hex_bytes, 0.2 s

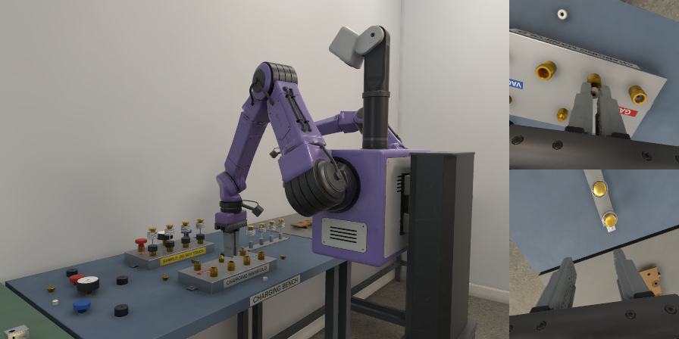R 153 167 1578, 0 100 0, -63 0 78, 50. L -69 317 1103, 0 100 1, -57 1 -82, 11. Base. Camera 405, 0 6 100, 100 0 0

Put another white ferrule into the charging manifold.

80080080080080080079180080086E800800800FFA800800800
